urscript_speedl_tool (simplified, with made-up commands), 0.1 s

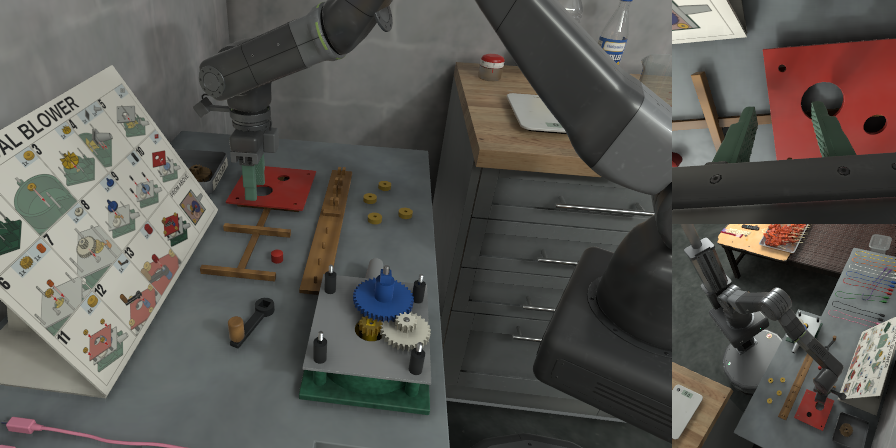R -136 466 820, 0 100 -1, 12 1 99, 50. Base. Camera 514, 2 55 83, 100 -3 0

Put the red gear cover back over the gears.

speedl(in_tool([-0.003, -0.001, 0.082, 0.00, 0.00, 0.00]), a=5)
rq_move(140)
set_base([0.000, 0.000, 0.00])
